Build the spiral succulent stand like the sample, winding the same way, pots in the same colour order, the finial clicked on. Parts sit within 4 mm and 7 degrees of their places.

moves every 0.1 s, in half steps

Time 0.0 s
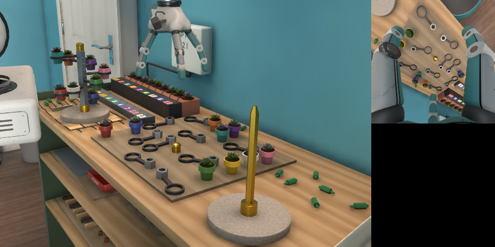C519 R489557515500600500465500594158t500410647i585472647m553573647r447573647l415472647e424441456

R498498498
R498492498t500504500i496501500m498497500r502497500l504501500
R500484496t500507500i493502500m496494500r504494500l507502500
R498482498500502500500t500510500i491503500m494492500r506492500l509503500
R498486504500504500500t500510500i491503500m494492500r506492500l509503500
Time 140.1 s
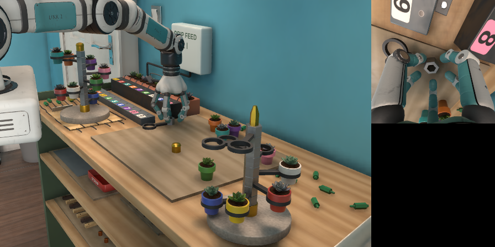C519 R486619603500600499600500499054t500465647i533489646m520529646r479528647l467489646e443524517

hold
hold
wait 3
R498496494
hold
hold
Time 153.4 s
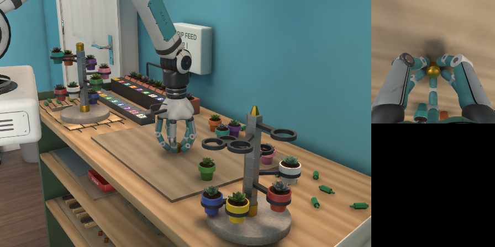C519 R492621541500600500516500599031t500477646i523493647m514520647r486519647l477492647e451477494

Rt500510500m494491500r506491500l511504500
Rt500500501i499500499m497496500r501499499l505502500
Rt500508495i486504492m493490493r509489492l511504493
Rt500524483i466511474m480472474r521471474l531510475
Rt500536471i454515455m472463455r528462455l543514455
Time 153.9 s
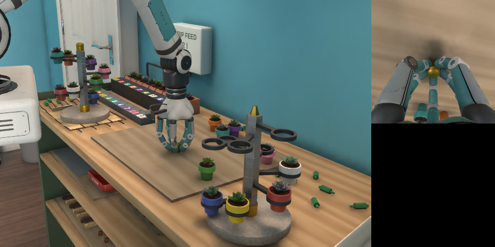C519 R492621541500600500516500599020t500482646i518494647m511515647r489514646l484495646e451477494

Rt500538466i451516445m470460445r529460445l546515447
R498494496t500538466i451515444m470460444r530460444
R500480494
R503460488
R516442463500504500500m472459444l545516448
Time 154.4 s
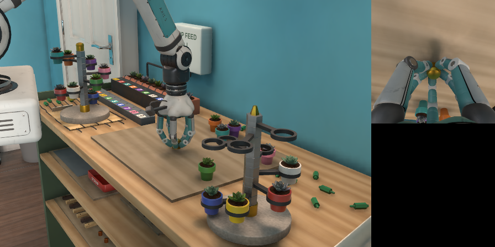C519 R492617540500600500516500599019t500484645i518497646m510516646r488513646l485494645e450474492

R526430436500506500500
R535424416500506500500
R541422404500508500500
R544424399500510500500i451512444r532462444
R544426399498512500500
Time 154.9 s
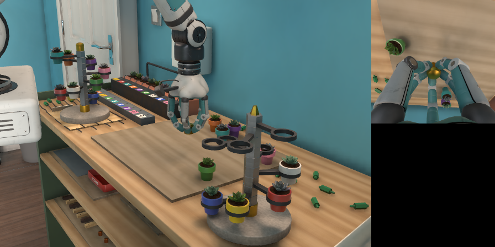C519 R502597518500600501523499597019t500484645i518497646m510516646r488513646l485494645e449459474

R544428397498512500500
R544428397498512500500
R544428397500512500500
R544428397500512500500
R544428397498512500500t500537468m471459443r533462445l544516449
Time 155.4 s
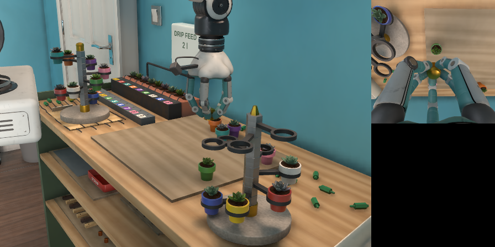C519 R515578490500600501534499594019t500484645i518496646m510515646r489513646l485495645e444449457

R544428397498512500500
R546430397498510500500
R544432397498510500500
R544434401498508500500
R541440406500508500500
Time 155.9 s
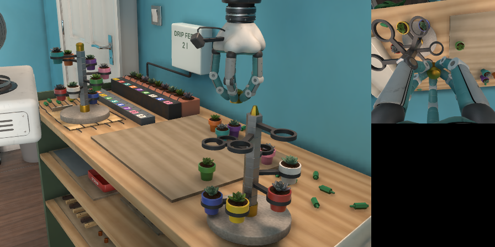C519 R526561465500600500543500590019t500484645i518496646m511515646r489514646l485495645e441446445

R534456422
R523476441
R512500467498502500500i451512444m471459442
R505514486
R500512496
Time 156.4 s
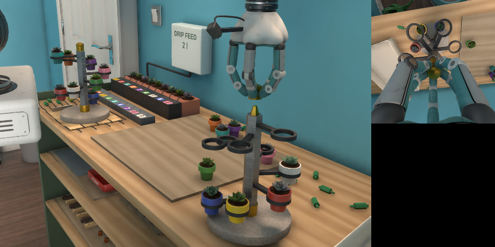C519 R533555449499600500546500589019t500484645i518495646m512515646r490514646l485496645e443447441

hold
Rl545512451
R498498498m466462442r528460447l544509453
Rt501534469i462525450m458479453r510454454l543483460
Rm462484463r504457460l534483468
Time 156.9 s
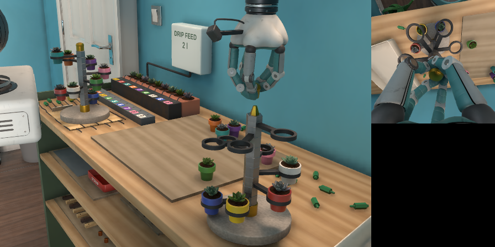C519 R533556449500600500546500589023t500486644i507484643m520492636r515517637l497517634e443447441

hold
R498500500t500534469m462484461r504457459
hold
hold
hold
R504502494
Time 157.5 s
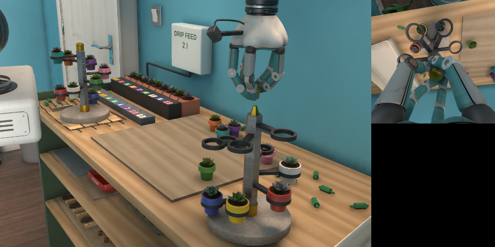C519 R533556449500600500546500589023t500486644i507484643m521491637r515517637l497517634e443447441

R509506489
R507506490
hold
hold
hold
hold
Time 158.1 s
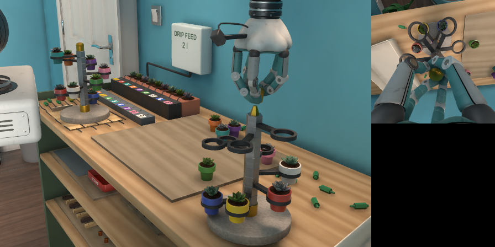C519 R535557448500600500546500589023t500486644i507484643m521491637r515517637l497517634e445448441

R498512500
R498526500
R498532500
R498528498
R498518498
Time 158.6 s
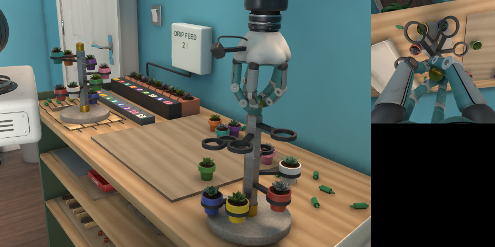C519 R535564448499600500546500589023t500486644i507484642m521491637r515517637l497517634e447449441

R498512498
R498516498
R498522496
R500526496
R500528498500500500500
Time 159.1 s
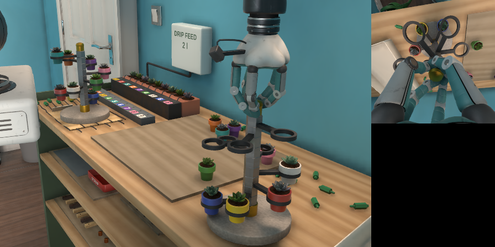C519 R535565448500600500546500589023t500486644i507484642m520491637r516516636l499517632e448450441

Rr503458461l530482471
hold
R500526496
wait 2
R500528496
R500532496
R500534496
R500536496r503459462l530482472
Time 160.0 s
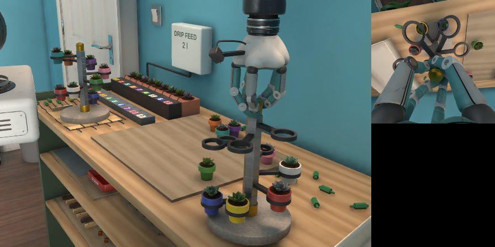C519 R535565448501600500546500589023t500486644i507484642m520491637r516516636l500517632e448450441

hold
R500536496r502460464l529482474
hold
hold
R500538496
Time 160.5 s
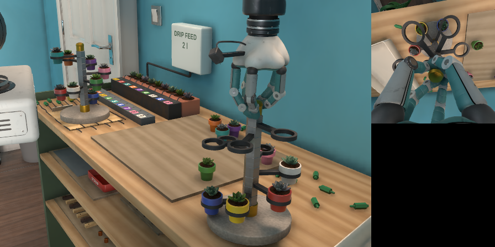C519 R535565448501600500546500589023t500485644i508484642m520490637r516515635l500517631e449450441

R500540496
R500542496
R502540496m464486463r500463468l528482476
R502540496r500465470l527483477
hold
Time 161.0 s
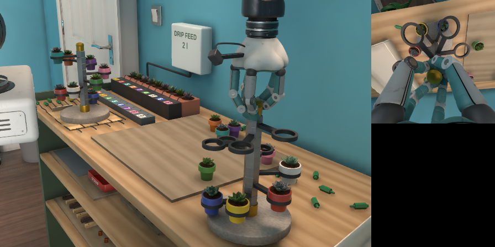C519 R534566448500600499546500589022t500485644i507483642m519490636r518511632l501517629e449450441

hold
R502542496
R502546496
R502548496l527483478
R502550496
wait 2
R502544496
